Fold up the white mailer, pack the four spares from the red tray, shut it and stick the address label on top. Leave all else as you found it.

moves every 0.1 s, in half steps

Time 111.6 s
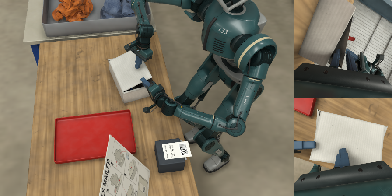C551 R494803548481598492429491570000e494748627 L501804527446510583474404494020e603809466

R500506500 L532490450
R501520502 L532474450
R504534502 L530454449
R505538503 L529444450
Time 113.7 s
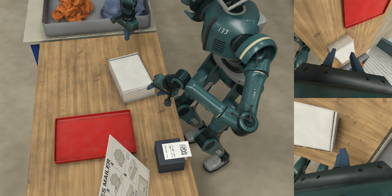C551 R477796596491599496428496570000e514748665 L513785495453580537417446514045e601770440

R474494571 L521490447467472463500
R490498526502500499500 L532492435466472466500
L550502419468470474500
L564514408471470487500
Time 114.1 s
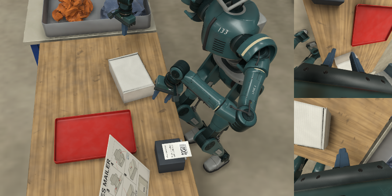C551 R475795603492600497428497570000e518748669 L521785480467594507406467505045e597760439

L574524407481476505500
L580534408490482519500
L578536412496488527500
L577538415497490531500
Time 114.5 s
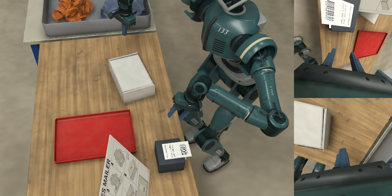C551 R475795602492600497428496570000e518748669 L537792461454589496411454496045e625760434

L579538416498490533500
L579538416498490533500
L579536416500490534500
L573534421498492533500e605420561
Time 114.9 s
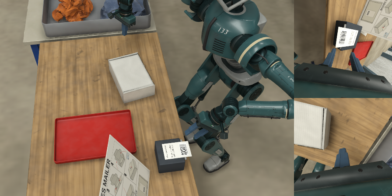C551 R475795602492600497428496570000e518748669 L554800444435575491426434490045e660745443

Re503496500 L545524447499494521500
L509512480
hold
L496502501
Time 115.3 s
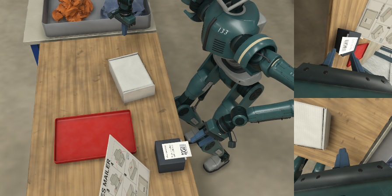C551 R475795602492600497428496570000e518747669 L557802439430571489430429489045e666740447

hold
hold
L476524494
L454546489
L454550489500498500500
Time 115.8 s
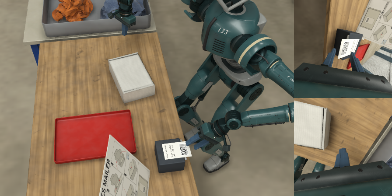C551 R475795602492600497428496570000e518747669 L551808437430571490430429489045e662744444

L465536493500498500460
L482516497500500500460
L494500499500500500460
L500494500498500501466
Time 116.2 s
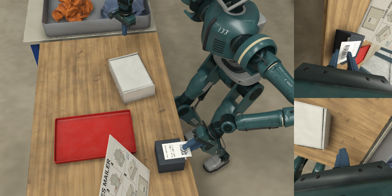C551 R475795602492600497428496570000e518747669 L548811437430571489430430489022e657749441

L500492500
L497492500
L493492498
hold
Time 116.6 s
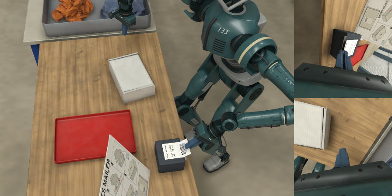C551 R475795603492600497428496570000e518747669 L547808437429569488432428489002e658748441

L500510500502500496500
L503496500
L503474500502500493500
L508446501501500492500
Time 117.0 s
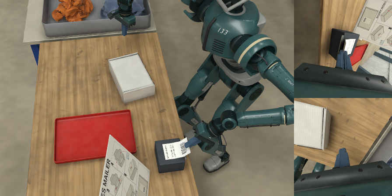C551 R475795602492600497428496570000e518747669 L548804437430571489430429489000e658747442

L510428502502500490500
L511420501501500486500
L514420501503500482500
L521424503504500476500
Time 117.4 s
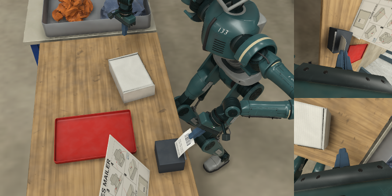C551 R475795602492600497428496570000e518747669 L551787437438578490423437487000e660745442

L524438504505500472500
L517464502503500479500
L506488501
hold
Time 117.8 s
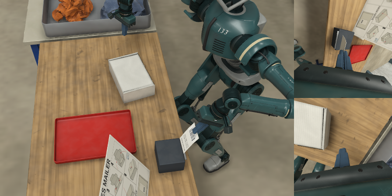C551 R475795602492600497428496570000e518747669 L554781438448585492416447487000e656747441

hold
hold
hold
L500502500
hold
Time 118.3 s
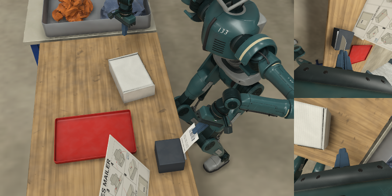C551 R475795602492600497428496570000e518747669 L553781438448585492416447486000e656747441

hold
hold
L477502538500498503500
L452502576498496504500
L437502596499496506500e416536471
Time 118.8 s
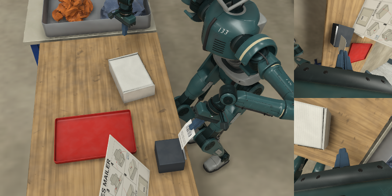C551 R475795602492600497428496570000e518747669 L549782445447584491417446486000e651750438

L437500596498496507500
L440500594498494507500
L440502594499494506500
L440502594499496506500
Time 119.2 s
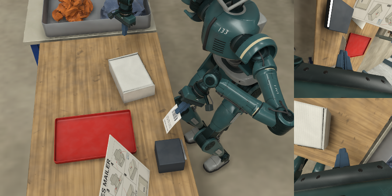C551 R475795602492600497428496570000e518747669 L536782465444582487420442483000e628758434

L441502595499496506500
L441502595499496506500
L440502594499494506500e372512531
L440502597498494507500e372508544
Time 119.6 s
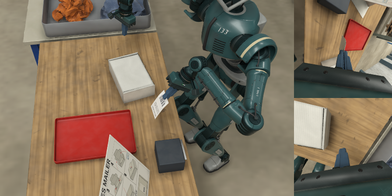C551 R475795602492600497428496570000e518747669 L523782485441580485423439480000e600764438

L442500593498496507500
L441500595499496506500
L442502593499496506500e398490569
L441502595499496506500e405472571
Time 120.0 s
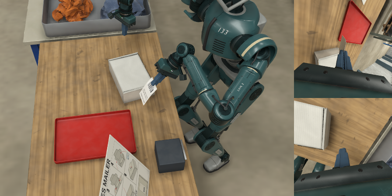C551 R475795602492600497428496570000e518747669 L511783505439577482426436479000e576764451

L441502595498496507500e414460574
L441502595498496507500e422460578
L440502594499496506500e429468587
L442502593499496506500e438462591
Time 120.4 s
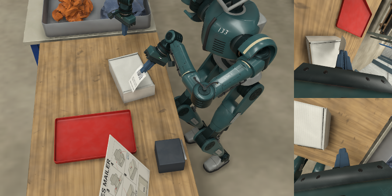C551 R475795602492600497428496570000e518747669 L498783525436574478430433477000e559756468

L442502593499496506500e446468594
L442502593499496506500
L448508587499496506500
L464528569
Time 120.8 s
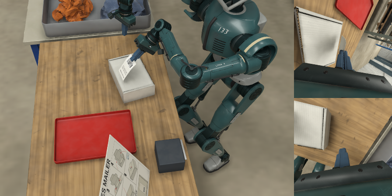C551 R475795602492600497428496570000e518747669 L486784544435571475433430475000e549752488

R499502493496498498500 L483548542
R493510448481490487500 L505556522501500502500
R486522405464484475500 L521552513
R483528382454480470500 L529550513
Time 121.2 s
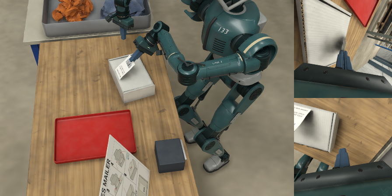C551 R474798593502599484425512565000e513748665 L486794551434570474434429475000e548757494

R483528379453478469500 L529548510e502514499
R484524378450478468500 L526546510e500502500
R485520385454480470500 L519544507e500504503
R491512430470490483500 L512538505
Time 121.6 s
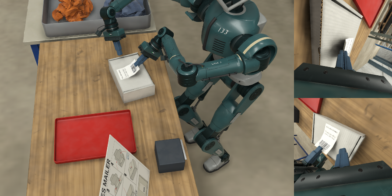C551 R471803568528585456423548543000e503754651 L491804553434570474435429475000e548759495

R495506473488496495500 L511532504
R499500498497500500500 L508518504
hold
hold
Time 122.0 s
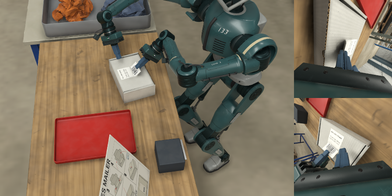C551 R471804564531582452424552539000e502755648 L492807553433569474435428475000e548760495

R512506467
R525512433
R532518419
R528520430e484504462
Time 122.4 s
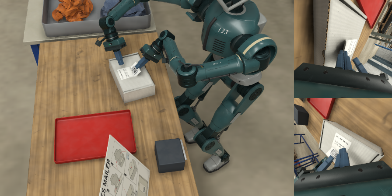C551 R475806553531582452424552539000e500757643 L492808553433569474436428475000e548761496

R517526455
R508530475
R502532493
R499528498 L503506500502500496514
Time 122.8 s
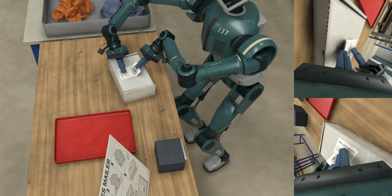C551 R477812547531582452424552539000e498759639 L492808553433569474436428475000e548761495

L504502502
R498518501 L507498502
R498518501 L508496504
L512494505
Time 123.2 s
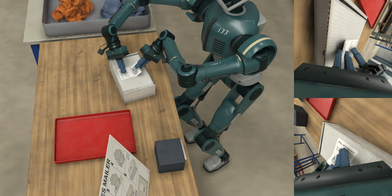C551 R477812547532581451425553539000e498759639 L493808553433570474435428475014e548761495

L544492518
R498514504 L562490524503500495504e495472509
R493488519 L527472511509500477500e496460498
R485462541 L480454491515500459500
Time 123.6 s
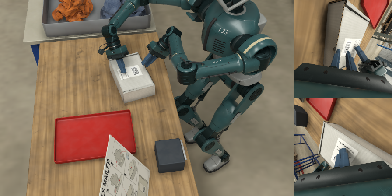C551 R477811548532581451424553539000e498758639 L501804557438575476430434473018e548756496

R472450573 L456462482517500452500
R464456598 L458482483515500456500
R457464611 L462498485514500460500
R457468611e527484548 L466506487513500466500
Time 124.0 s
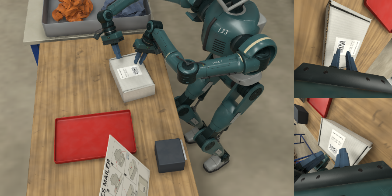C551 R470802567531582451424552539000e503755650 L493799553466593486413463467018e548754495

R459468610e523482540 L467508486513500466500
R460468611e520484533 L469512487513500466500
R459470610e515488524 L471526490513500466500
R461468603e513486518 L474536490513500471500
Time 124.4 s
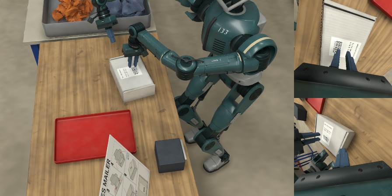C551 R461795590531582452424552539000e507752657 L486802551490599496407489464018e547755502

R477480566 L484548493507500484500
R492494525 L493550495
L499542498
L500530500
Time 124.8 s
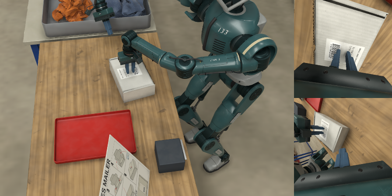C551 R458792598531582452424552539000e508751658 L484811550498600499407497464018e547759507

L500520500
hold
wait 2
L500520500
hold
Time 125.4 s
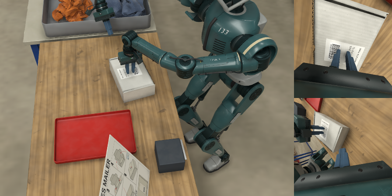C551 R458793598531582452424552540000e508751658 L484811550497600499407497464018e547759507

R496502498
R494502499
hold
hold
hold
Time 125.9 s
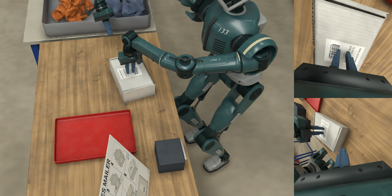C551 R457793598531582452424552540000e508751658 L484811550497600499407497464018e547759507

L500500500
L500484500502500499540
L500478500500500500540
L502482499500500500540
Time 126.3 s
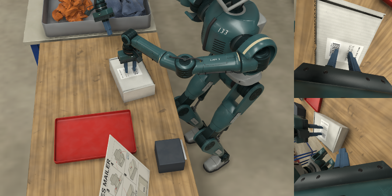C551 R457793598531582452424552540000e508751658 L484809550498600499407497464035e546758507

L500492500500500500540
L497502500500500500535
L500512500
L501520502
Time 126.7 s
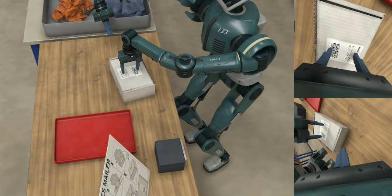C551 R457793598531582452424552540000e508751658 L484810550498600499407498464071e546758507

L500526500
L500526500
L502520499
hold
hold
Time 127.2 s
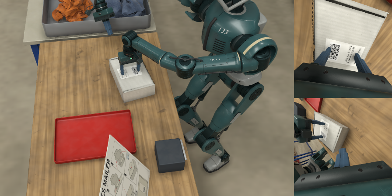C551 R457793598531582452424552540000e508751658 L484811550497600499407497464074e547759507

R497502500500500500540 L505482496499500498536
R497502500500500500540 L515444490
R500498500500500500540 L539420475
R502496499500500500540 L566426461
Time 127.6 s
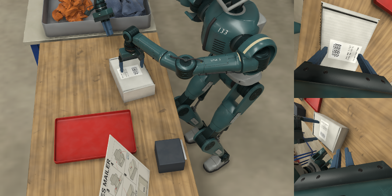C551 R457793598531582452424552540017e508751658 L488802548497600499407497464099e547755501

R502500499500500500540 L580434452
R500502500500500500540 L583438449502500499500e528466402
R500500500500500500540e500500500 L584438448e534446407
R500500500500500500540 L581442451e536438421
